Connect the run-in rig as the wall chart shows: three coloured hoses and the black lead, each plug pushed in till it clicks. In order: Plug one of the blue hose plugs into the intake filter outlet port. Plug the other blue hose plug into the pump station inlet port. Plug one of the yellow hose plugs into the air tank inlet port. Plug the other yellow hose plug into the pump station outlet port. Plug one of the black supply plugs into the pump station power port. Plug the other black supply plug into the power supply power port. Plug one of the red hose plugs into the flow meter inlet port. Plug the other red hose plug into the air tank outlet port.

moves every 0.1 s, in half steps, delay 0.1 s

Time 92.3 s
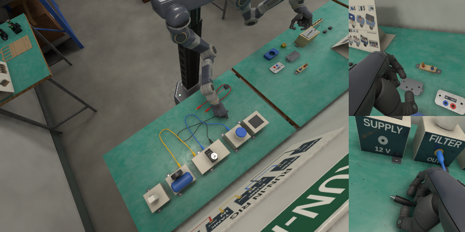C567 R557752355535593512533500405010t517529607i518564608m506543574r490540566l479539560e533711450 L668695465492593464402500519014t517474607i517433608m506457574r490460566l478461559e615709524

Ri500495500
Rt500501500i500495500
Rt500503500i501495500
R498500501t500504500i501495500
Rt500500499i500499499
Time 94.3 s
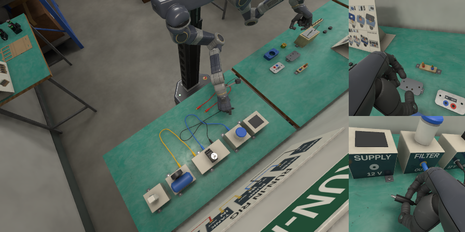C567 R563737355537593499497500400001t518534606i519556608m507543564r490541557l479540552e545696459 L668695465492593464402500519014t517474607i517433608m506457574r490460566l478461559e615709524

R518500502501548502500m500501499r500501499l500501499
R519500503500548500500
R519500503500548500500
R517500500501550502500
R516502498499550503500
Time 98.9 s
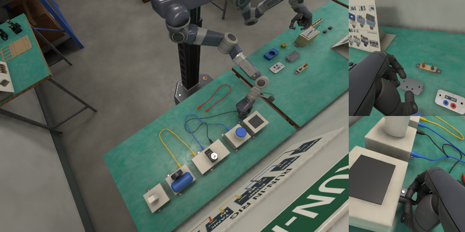C567 R585743344517594469412500452000t514536605i519556608m507545563r490543556l478542551e557682436 L668695465493593463402500519014t517474607i517433608m506457574r490460566l478461559e615709524

R496500500500488500500t500499500i500501500
Rt499498500i499502500e502494510
R497500499502496499500t499496501i499503500
R497498499t499496500i499503500
R498496501500500500500t501490500i499510499m500499505r500498503l501498504
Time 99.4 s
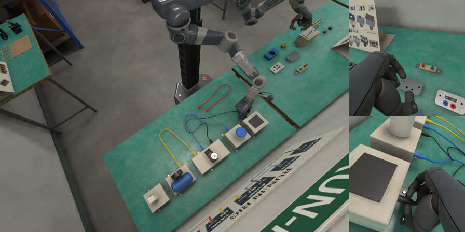C567 R585743343519594471416500446004t514533606i518559608m507545563r490543556l478542551e557681440 L668695464492593464402500519014t517474607i517433608m506457574r490460566l478461559e615709524

R495488504t502492500m500500506r500499503l500499503
R490480506500502500500t503496500i499506499m500500506r500498507l501498506
R476468510500508500500t502501500i500501500m500500506r500500504
R458462514500516500500m500499505r500500504l501500502
R437466520500526500500t501501500r500500502l500500502
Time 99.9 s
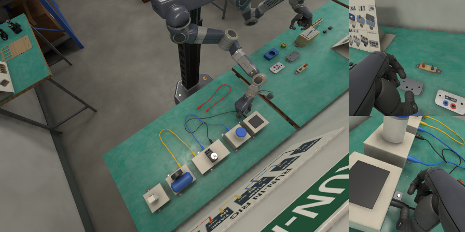C567 R581738345518594470414500449016t517526606i517568607m507544571r490541563l479539557e558680442 L668695465492593464402500519014t517474607i517433608m506457574r490460566l478461559e615709524

R424476526500536500500m500500502r500500502e502488521
R422486526498546501500
R424494526498550501500r500499501l500500502
R424498526500552500500r500499501l501500501
R426500525500552500500l501500501e503494486
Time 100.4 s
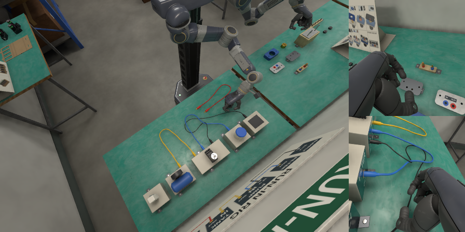C567 R563733351507593465402500481015t517526606i517567607m507544574r490541565l478539558e558678447 L668695465492593464402500519014t517474607i517433608m506457574r490460566l478461559e615709524

R426500525500552500500r500500501e505492481
R426500525500552500500e505494479
R426498525501552502500e503498475
R426498525501554502500e504494471
R428500524500552500500e504494471
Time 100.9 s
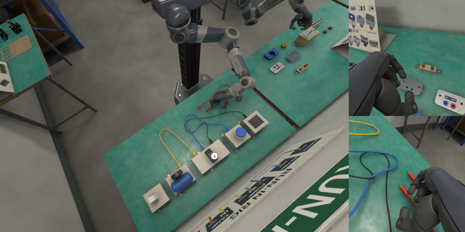C567 R541733358487593466406500535015t517526606i517567607m507544574r490541566l479539559e559677443 L668695465492593464402500519014t517474607i517433608m506457574r490460566l478461559e615709524

R427502522498552501500e502496467
R431510521500548500500e500500468
R436520519500542500500e497506465
R446536517500534500500e495514470
R456544515501526502500e490522476
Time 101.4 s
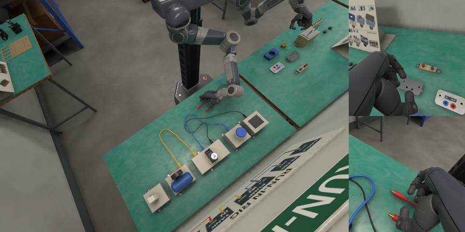C567 R524736363474593473428500570015t517526606i517567607m507544574r490541566l479539559e559677434 L668695465492593464402500519014t517474607i517433608m506457574r490460566l478461559e615709524

R468538511500518500500e493516481
R479526506500510500500
R489514504
hold
hold
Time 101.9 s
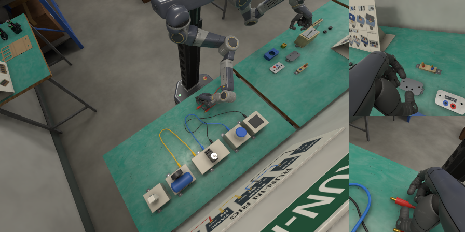C567 R516744366470593478440499580015t517526606i517567607m507544574r490541566l479539559e557681430 L668695465492593464402500519014t517474607i517433608m506457574r490460566l478461559e615709524

hold
R491514506
R487530510499500498500
R488534507
R494528502t500504500i500496500
R498518501t500505500
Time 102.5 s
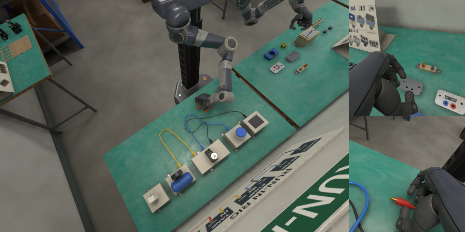C567 R515749367470593478440500580015t517526606i517567607m507544574r490541566l479539559e556683431 L668695465492593464402500519014t517474607i517433608m506457574r490460566l478461559e615709524

R498510501i500496500
R498504501i500495500
hold
R498500501t500501500i500495500
Rt500502500i500495500
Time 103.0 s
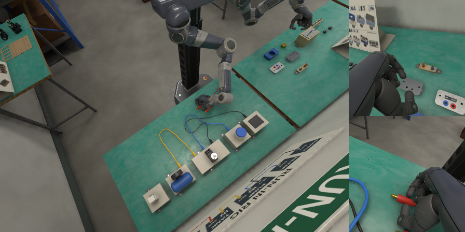C567 R515752367470593478440500580006t517531606i518561608m507544574r490541566l479539559e555685431 L668695465492593464402500519014t517474607i517433608m506457574r490460566l478461559e615709524

R498502501t500503500
Ri500501500
Rt500502499i500498499r500500499
Rt501504498i501495497m500500497r500500497l500500498
Rt501506497i502491496
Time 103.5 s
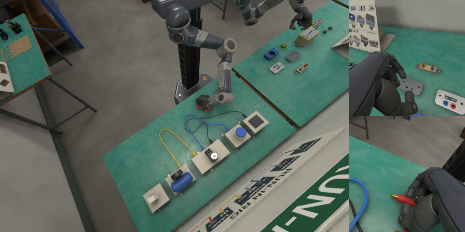C567 R515752367470593477440500580003t517533606i518559608m507544574r490541566l479539559e555685431 L668695465492593464402500519014t517474607i517433608m506457574r490460566l478461559e615709524

Rm500500497r500500497l501500497
Rt500507497i501492496m500500497r500500497
Ri501492496m500500497l501501498
R496496500t501511495i502488494m500500497r500500497l500500498
R496488500t502513494i503487493m500500497l500500498
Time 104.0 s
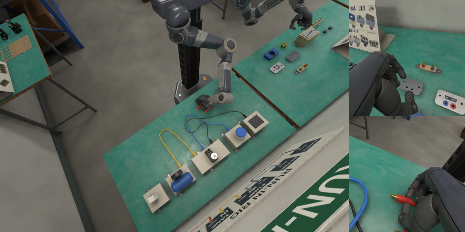C567 R515752367470593478440500580002t518534606i518557608m507544570r490540562l479539556e555685431 L668695465492593464402500519014t517474607i517433608m506457574r490460566l478461559e615709524

R488476498500498500500t502514493i503486492m500500497r500500497l500500498e505488502
R474464495500494500500m500500497l500501498e506486504
R453464490498490501500i503486491m500500497r499501497l500501498e503494501
R427468484498486501500
R411472477500484500500
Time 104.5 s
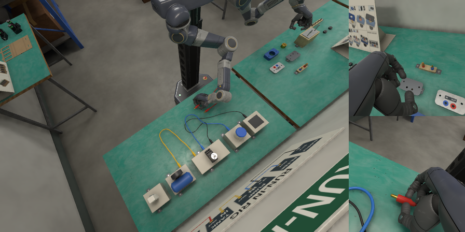C567 R510746366471593476436500577002t518534606i518557608m507544565r490541558l479540553e556683431 L668695465492593464402500519014t517474607i517433608m506457574r490460566l478461559e615709524

R404476473500484500500m500501499r500501499l500501499e490514476
R404482469500486500500e490512463
R407488461498488501500e484512448
R411494453499490503500r500502499e479512435
R411498449501494502500
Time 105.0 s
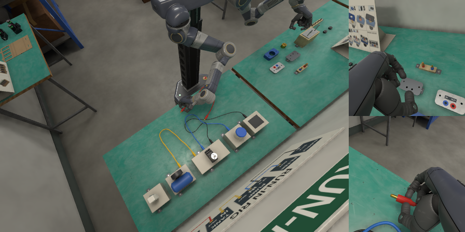C567 R488740359475593473427500568002t518534606i519557608m507545563r490542556l478542551e554686423 L668695465492593464402500519014t517474607i517433608m506457574r490460566l478461559e615709524

R412498445500494500500
R413498444498494501500e461506423
R413500444498494501500e457500422
R413500444500494500500
R417500447500494500500
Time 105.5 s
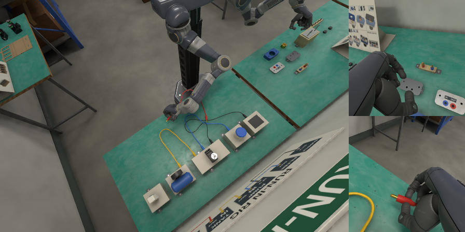C567 R462740342476593471423500563002t518534606i519557608m507545563r490543556l478542551e544688401 L668695464492593464402500519014t517474607i517433608m506457574r490460566l478461559e615709524

R419500448e445496436
R431498456497496499500
R453498469497496499500
R474498484
hold
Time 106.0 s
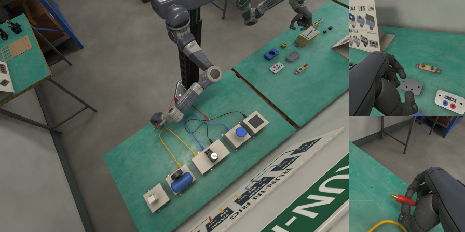C567 R443740329478593470420500560002t518534606i519557608m507545563r490543556l478542551e530687385 L668695464493593464402500519014t517474607i517433608m506457574r490460566l478461559e615709524

R498498501
hold
hold
hold
hold
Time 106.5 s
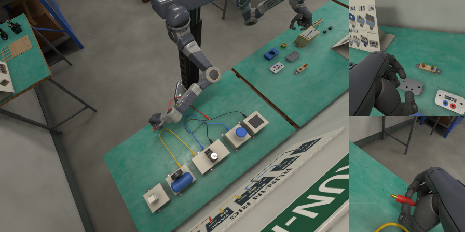C567 R441740328478593469420500560002t518534606i519557608m507545563r490543556l478542551e529687384 L668695464493593464402500519014t517474607i517433608m506457574r490460566l478461559e615709524

R499500503
hold
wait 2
B500497500
R500500500 B500490500
R498502501 B500479500
